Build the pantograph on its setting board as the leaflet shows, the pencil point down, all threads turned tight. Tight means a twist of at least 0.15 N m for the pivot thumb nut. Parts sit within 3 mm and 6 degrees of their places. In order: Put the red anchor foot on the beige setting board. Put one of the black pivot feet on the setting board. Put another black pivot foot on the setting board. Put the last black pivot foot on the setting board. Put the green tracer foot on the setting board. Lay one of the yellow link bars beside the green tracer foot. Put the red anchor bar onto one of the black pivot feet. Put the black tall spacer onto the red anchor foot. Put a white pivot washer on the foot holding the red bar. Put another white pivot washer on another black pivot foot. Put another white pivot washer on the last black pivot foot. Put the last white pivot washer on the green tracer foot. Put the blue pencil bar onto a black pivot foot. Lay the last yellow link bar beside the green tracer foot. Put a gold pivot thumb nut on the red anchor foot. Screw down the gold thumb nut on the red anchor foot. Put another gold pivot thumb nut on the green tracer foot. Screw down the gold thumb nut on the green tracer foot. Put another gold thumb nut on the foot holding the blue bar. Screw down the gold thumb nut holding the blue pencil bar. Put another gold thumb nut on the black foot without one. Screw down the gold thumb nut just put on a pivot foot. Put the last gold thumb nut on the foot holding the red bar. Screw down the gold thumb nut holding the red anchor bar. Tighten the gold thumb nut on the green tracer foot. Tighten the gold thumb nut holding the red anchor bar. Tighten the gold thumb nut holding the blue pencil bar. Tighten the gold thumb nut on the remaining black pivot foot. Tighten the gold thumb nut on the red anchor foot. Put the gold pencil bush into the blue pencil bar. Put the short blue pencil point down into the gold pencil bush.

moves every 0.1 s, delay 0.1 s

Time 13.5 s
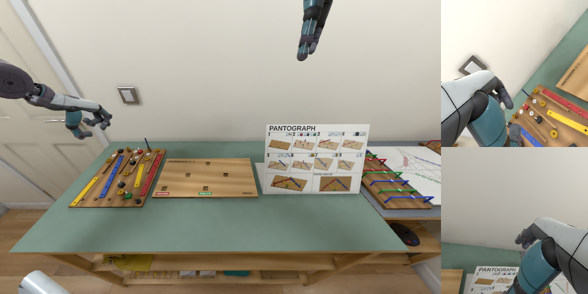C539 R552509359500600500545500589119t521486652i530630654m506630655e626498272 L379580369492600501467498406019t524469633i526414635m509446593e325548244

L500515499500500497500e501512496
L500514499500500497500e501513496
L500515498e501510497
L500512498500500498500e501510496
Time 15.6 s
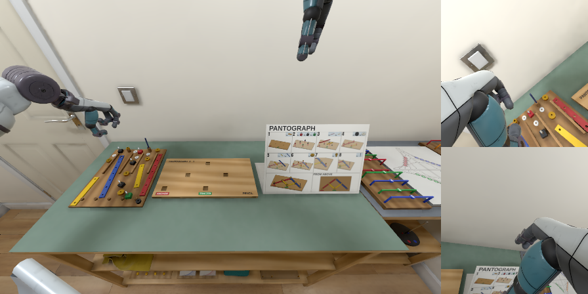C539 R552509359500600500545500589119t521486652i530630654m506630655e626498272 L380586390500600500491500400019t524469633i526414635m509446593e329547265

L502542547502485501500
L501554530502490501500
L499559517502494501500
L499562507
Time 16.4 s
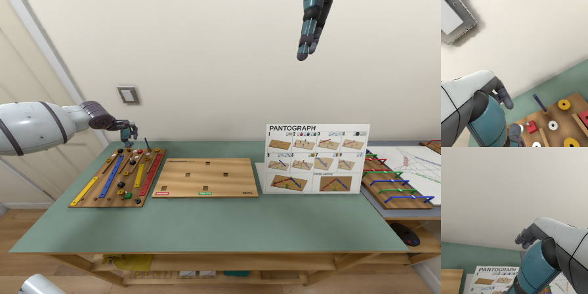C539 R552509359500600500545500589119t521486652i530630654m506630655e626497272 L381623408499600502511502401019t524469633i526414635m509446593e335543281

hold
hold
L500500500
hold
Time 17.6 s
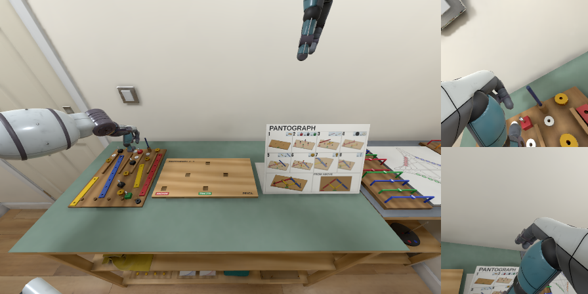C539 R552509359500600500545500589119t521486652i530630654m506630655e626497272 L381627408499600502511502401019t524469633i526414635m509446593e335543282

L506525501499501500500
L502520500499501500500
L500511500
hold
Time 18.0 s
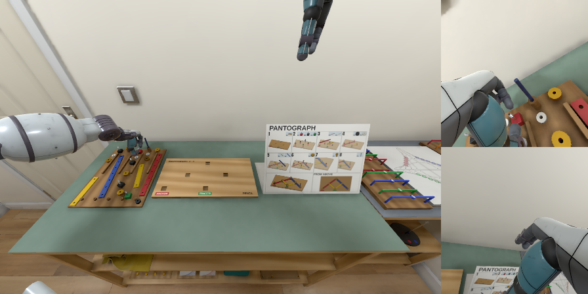C539 R552509359500600500545500589119t521486652i530630654m506630655e626497272 L382636408498600501509501400019t524469633i526414635m509446593e336543285

hold
hold
hold
Lt500497500i500503500
Lt500495500i500505500
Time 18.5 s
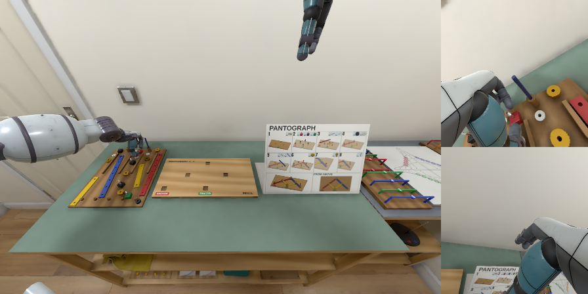C539 R552509359500600500545500589119t521486652i530630654m506630655e626497272 L382636408498600501510501400019t524469633i526414635m509446593e337543285

hold
Li501505500
Li501505500
Lt500499500
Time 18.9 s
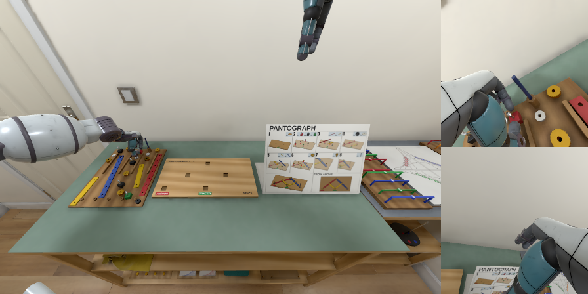C539 R552509359500600500545500589119t521486652i530630654m506630655e626497272 L382636408498600501510501400011t524464633i526420635m509446593e337543285

Lt499498500i500505500
Lt500497500i500504500
Lt500497500i500504500
Lt500496500i500505500
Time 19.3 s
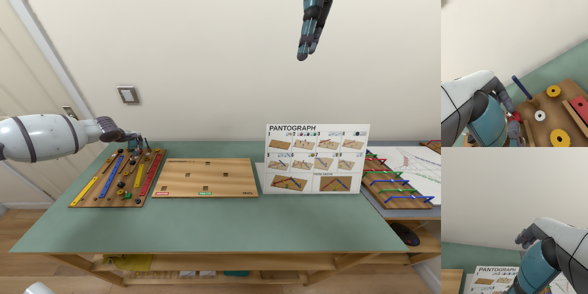C539 R552509359500600500545500589119t521486652i530630654m506630655e626497272 L382636408498600501510501400007t524463633i527425635m509446593e337543285

Lt501496498i501504498m500500499
L500501500t501491496i502509495m500501496
Lt502487493i503513492
Lm500500496
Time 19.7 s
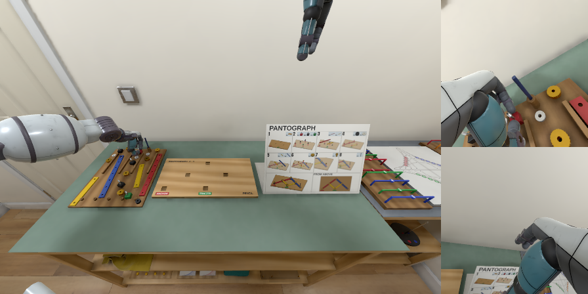C539 R552509359500600500545500589119t521486652i530630654m506630655e626497272 L382636408498600501510501400006t524462633i527426636m509446591e337543285

Lt501485494i502514493m500500496
Lm500500496
Lt502485494m500500496
hold
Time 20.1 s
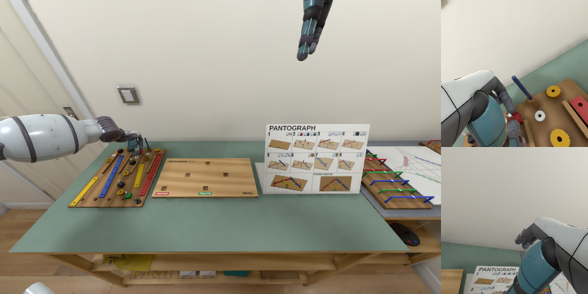C539 R552509359500600500545500589119t521486652i530630654m506630655e626497272 L382636408498600501510501400006t523462634i527426636m509446586e337543285

Lm500500496
L500499500
L500487499m500500496
L502472498500501500500
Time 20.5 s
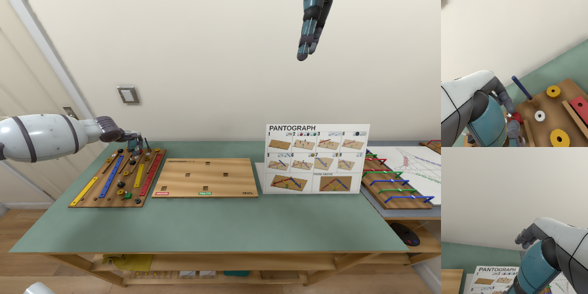C539 R552509359500600500545500589119t521486652i530630654m506630655e626498272 L382636408498600500510501400006t524462634i527426636m509446581e336543285

L508455492501506501500m500499498
L516448483501513501500
Re500499500 L527452470502523502500e488505470
L536465459502531503500e488509467
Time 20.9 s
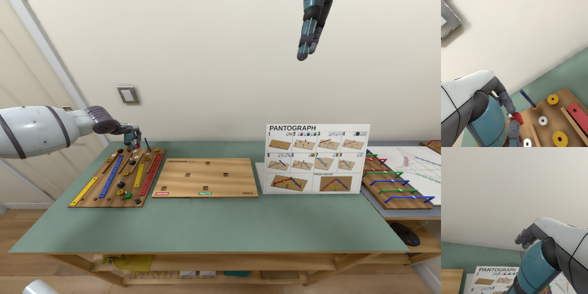C539 R552509359500600500545500589119t521486652i530630654m506630655e626497272 L386618404497600502498502400006t524463634i527426636m509445579e333543276

L545479450503539503500e488511465
L548489446503542502500e490509468
L547498447503542501500e493506475
L547500447504542500500e495506479
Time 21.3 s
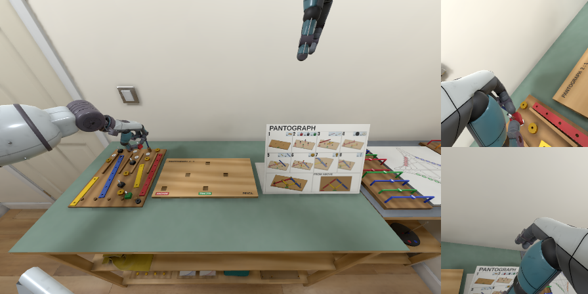C539 R552509359500600500545500589119t521486652i530630654m506630655e626497272 L403611386494599510450505414006t524463634i527426636m509445579e329546264

L547501447504542499500e497505485
L546503447503541498500e499504492
L546508449503541497500e501503500
L544516452502539497500e501501506
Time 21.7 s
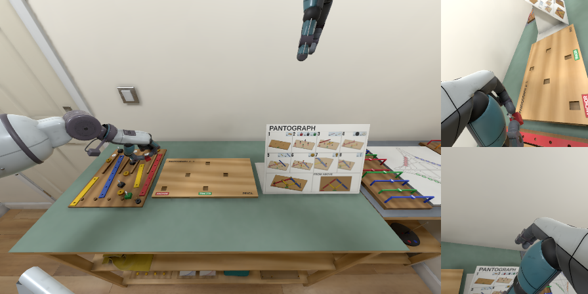C539 R552509359500600500545500589119t521486652i530630654m506630655e626497272 L422611365501598517412509454006t524463634i527426636m509445579e328548259

L537529459502533497500e503498513
L528540468501526497500e504496517
L516542481500516498500e504498516
L507534492
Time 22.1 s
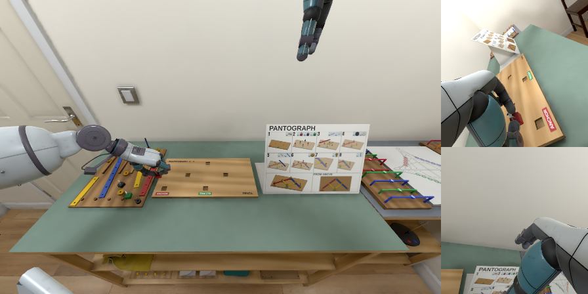C539 R552509359500600500545500589119t521486652i530630654m506630655e626497272 L436623350511598518401513495006t524463634i527426636m509445579e329548265

L501519498
L500508499
hold
hold
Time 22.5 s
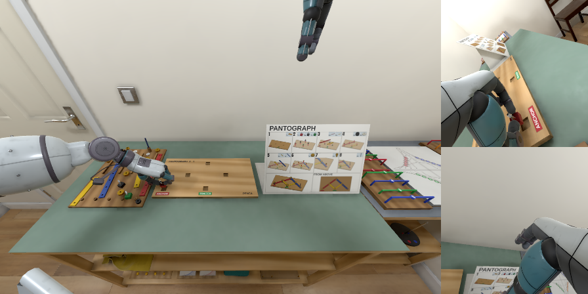C539 R552509359500600500545500589119t521486652i530630654m506630655e626497272 L437630349512598518401513498006t524463634i527426636m509445579e330547267

hold
L500506498500501500500
L499511496
L498511496501501501500
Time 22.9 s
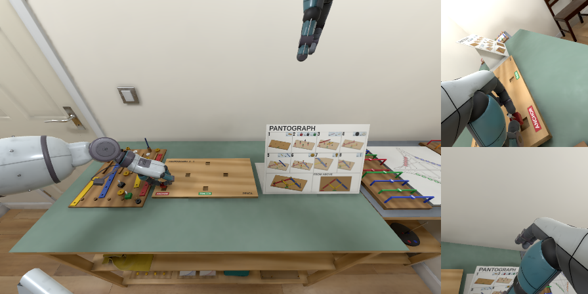C539 R552509359500600500545500589119t521486652i530630654m506630655e626497272 L437632349513598517401513498006t524463634i527426636m509445579e330547267

L498507497
L498504497500500501500
hold
L499501499498500502500
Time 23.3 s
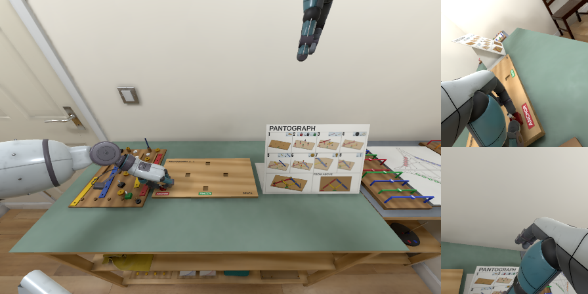C539 R552509359500600500545500589119t521486652i530630654m506630655e626497272 L436634348511598518401512499006t524462634i527426636m509445579e329547266

L500502500497500503500
L500502501496500503500
L500502501496500503500
L501502501496500504500
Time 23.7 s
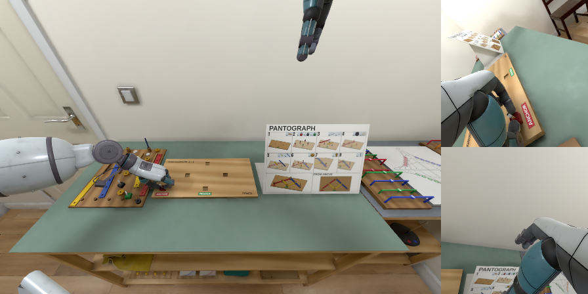C539 R552509359500600500545500589119t521486652i530630654m506630655e626497272 L436635348508599513400508498006t524462634i527426636m509445579e330546270

L501502501497500504500
L501501501497500504500
L501501502496500504500
L501502502496500504500
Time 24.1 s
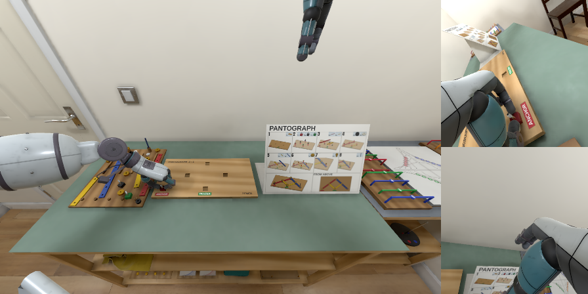C539 R552509359500600500545500589119t521486652i530630654m506630655e626497272 L436635348502600508400502498006t524463634i527426636m509445579e332545274

L501502502496500504500t502484492m500499500
L502502501496500504500
L502501501496500504500
hold
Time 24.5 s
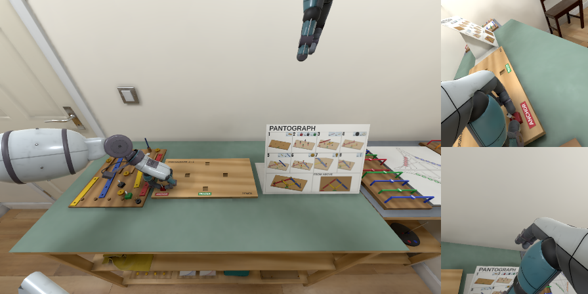C539 R552509359500600500545500589119t521486652i530630654m506630655e626497272 L437636348497600503400497498007t524462634i527426636m509444579e334544279

hold
hold
L500500500500499500500t502488494i502510495
Lt501496498i501504498
Lt500501500i500499500
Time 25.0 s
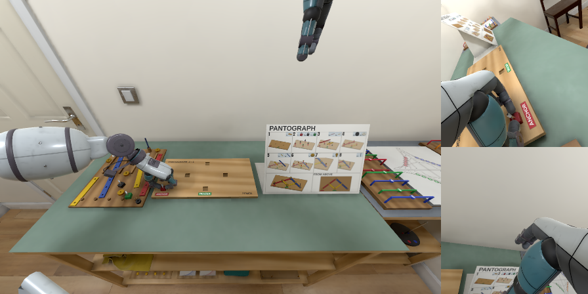C539 R552509359500600500545500589119t521486652i530630654m506630655e626497272 L437636348496600502400496497007t524463634i527426636m509444579e334544280

hold
Lt500501500
L500498500t500502500i500498500
L499488500t500503500i499494500m500501505
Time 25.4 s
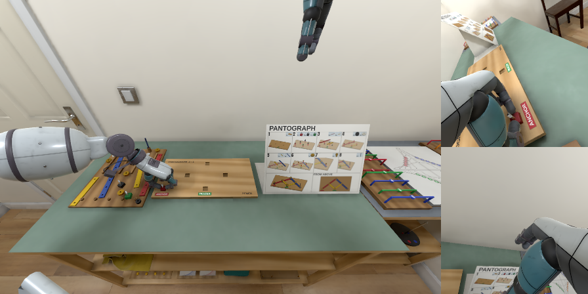C539 R552509359500600500545500589119t521486652i530630654m506630655e626497272 L437636348496600502400496497008t524463634i527426636m509444579e334544280

L497475501500501500500t500506500i499491500m500500507
L484464502500503499500t500507501i499491500m500500507
L469461504500506499500t500504499m500500507
L451469506500508499500t500501499m500501506e490509469
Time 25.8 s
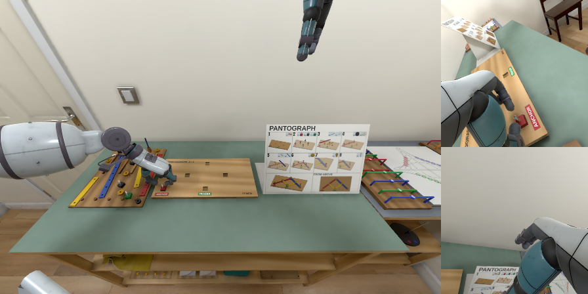C539 R552509359500600500545500589119t521486652i530630654m506630655e626497272 L433626349497600502400497499019t524470634i526416636m509445586e331545273

L440480507500510499500m500501505e492511472
L432492508499511499500m500500503e493510475
L431500509499511499500m500500502e496507483
L434508509499511499500
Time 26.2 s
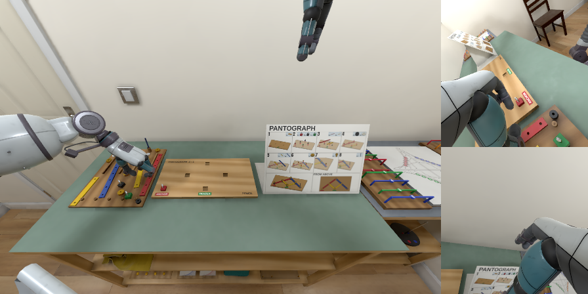C539 R552509359500600500545500589119t521486652i530630654m506630655e626498272 L410618351499600503401499513019t524470633i526415636m509446592e329549263

L440513508499510500500
L457519506499507500500
L476522503499504501500
L491516502
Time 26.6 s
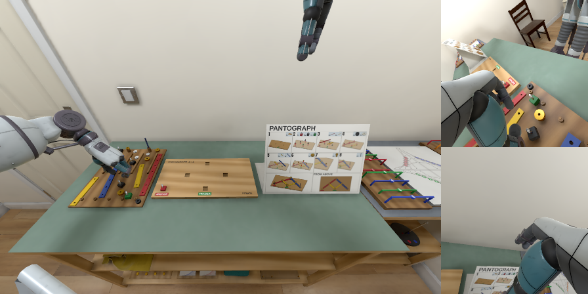C539 R552509359500600500545500589119t521486652i530630654m506630655e626497272 L389624354502600502403501525019t524470633i526415636m509446593e328548262

L497508501
hold
L500500499
hold
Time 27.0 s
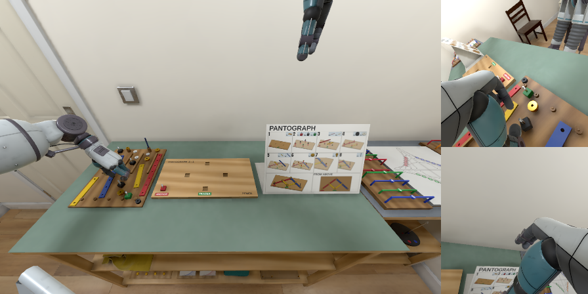C539 R552509359500600500545500589119t521486652i530630654m506630655e626497272 L387627354501600502403500526019t524470633i526415636m509446593e328548263

L499506499
L498517498
L498524497e501503502
L498523498
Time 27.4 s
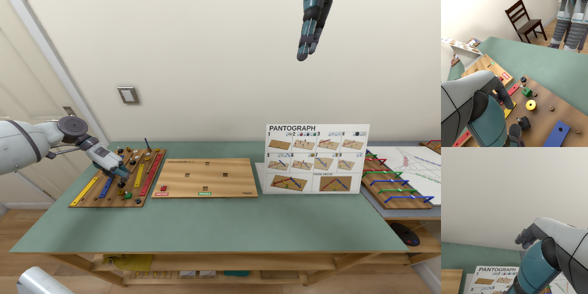C539 R552509359500600500545500589119t521486652i530630654m506630655e626497272 L387631353500600502403500525019t524470633i526415636m509446593e329548263

L499515499
L500507499
hold
L500500500
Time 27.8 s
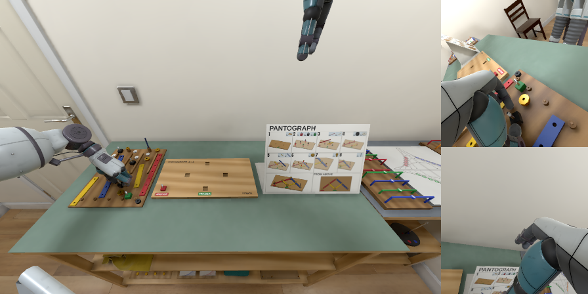C539 R552509359500600500545500589119t521486652i530630654m506630655e626497272 L387636353500600502403500526019t524470633i526415636m509446593e329548264

hold
Lt500498500i500502499
Lt500495500i500506500
hold
Li501505500
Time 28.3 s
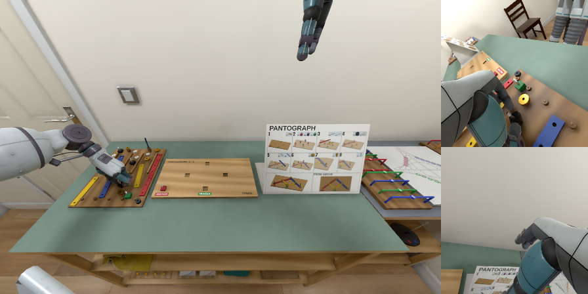C539 R552509359500600500545500589119t521486652i530630654m506630655e626497272 L387636353500600502403500525013t524466633i526419636m509446593e329548264

Lt500498500i501505500
Li501505500
Lt500498500i500505500
Lt500497500i500505500
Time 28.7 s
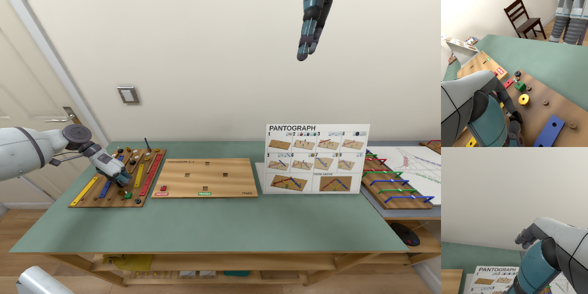C539 R552509359500600500545500589119t521486652i530630654m506630655e626497272 L387636353500600502403500525008t524464633i527425636m509446593e329548264

Lt500496500i500505500
Lt500500499i500501500
Lt500495498i501505497m500500498
Lt501490495i502510494m500501496
